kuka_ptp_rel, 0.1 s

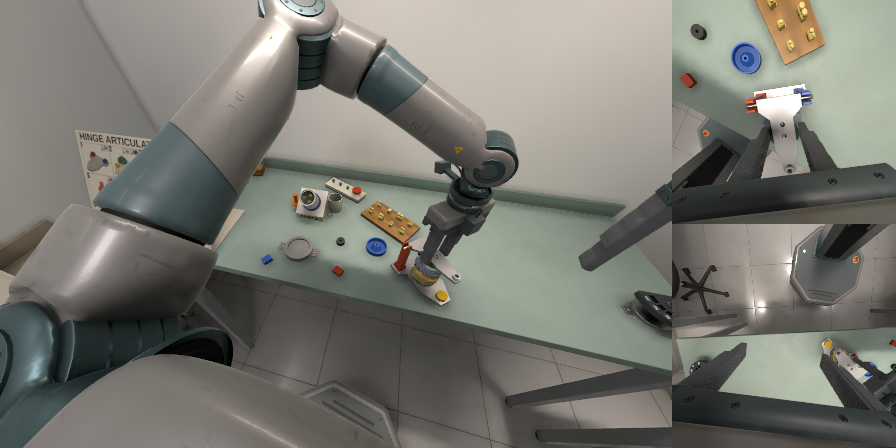R joints 149 50 -129 125 -56 81 -121, 440 -283 299, 0 0 -100, 0 100 0, 126. L joints 114 6 -115 104 -71 64 138, 518 -49 113, 0 0 -100, 77 -64 0, 49. Torso joints 658. Base. Head 25 47. Camera 127 32 562, 62 29 -73, 43 -90 0

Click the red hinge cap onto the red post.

R: PTP_REL {A1 -1.31, A2 -0.79, A3 1.32, A4 0.44, A5 -0.22, A6 -0.57, A7 1.80}
R: GRIP(94.4)
L: PTP_REL {A1 0.62, A2 0.35, A3 0.55, A4 0.01, A5 0.77, A6 0.71, A7 -0.67}
